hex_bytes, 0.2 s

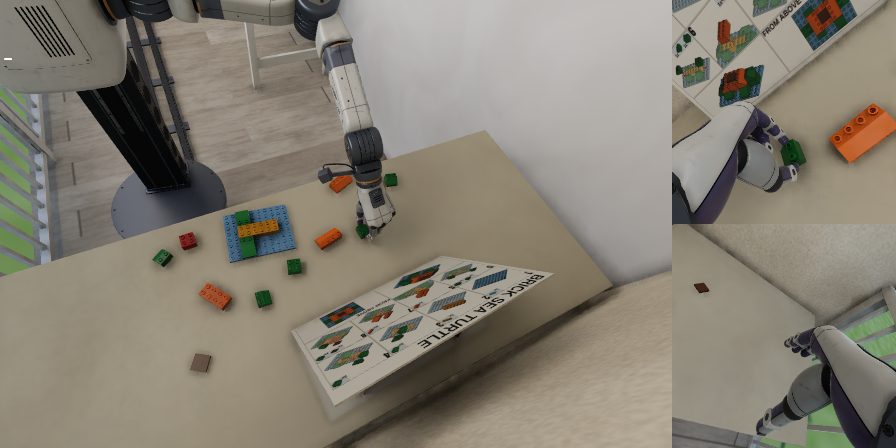R -504 494 204, 0 100 0, 28 0 -96, 96, tips 15 -12 123, 21 106 124, 4 106 125, -13 107 122, -28 104 102. L 154 715 368, 0 100 0, -47 0 88, 15, tips 15 -26 124, 16 -67 125, 6 -44 70, -10 -41 62, -21 -40 56. Base. Camera 738, 10 88 46, 99 -11 0

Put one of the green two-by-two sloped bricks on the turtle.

80080080080080080000080080080080080080080080080080080080080080080082481D7458017F973BFF98008008008008008008017FF7EA8018017DE7FD8007F1800800800
